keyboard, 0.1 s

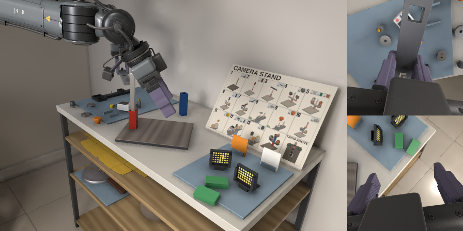R -6 235 627, 53 85 4, 7 0 -100, 94. L -224 315 1235, 0 100 0, -96 0 -28, 31. Base. Camera 511, 2 39 92, 100 -4 0

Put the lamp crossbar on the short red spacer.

L> d6 r16 s21 e4 x31
